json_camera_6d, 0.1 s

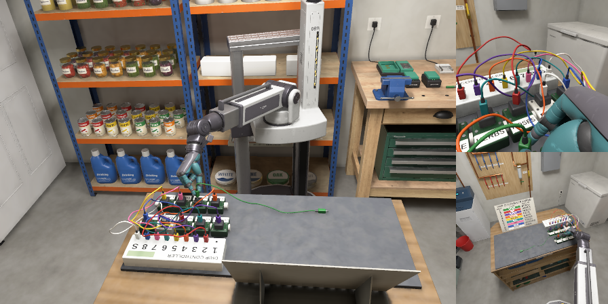R -110 135 1340, 41 91 2, -79 37 -48, 0, tips 15 42 121, 16 63 122, 7 33 70, -8 29 64, -17 31 57. Base. Camera 925, -7 -84 -54
{"arm": {"position": [-0.110, 0.135, 1.340], "rotation": [0.450, -0.179, -0.875, -0.793, 0.370, -0.484], "gripper": 0.000, "thumb": [0.015, 0.042, 0.121], "index": [0.016, 0.063, 0.122], "middle": [0.007, 0.033, 0.070], "ring": [-0.008, 0.029, 0.064], "little": [-0.017, 0.031, 0.057]}, "base": [0.000, 0.000, 0.000]}

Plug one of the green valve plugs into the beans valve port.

{"arm": {"position": [-0.110, 0.139, 1.342], "rotation": [0.449, -0.182, -0.875, -0.793, 0.369, -0.484], "gripper": 0.000, "thumb": [0.022, 0.075, 0.101], "index": [0.022, 0.028, 0.107], "middle": [0.007, 0.033, 0.070], "ring": [-0.008, 0.029, 0.063], "little": [-0.017, 0.031, 0.058]}, "base": [0.000, 0.000, 0.000]}
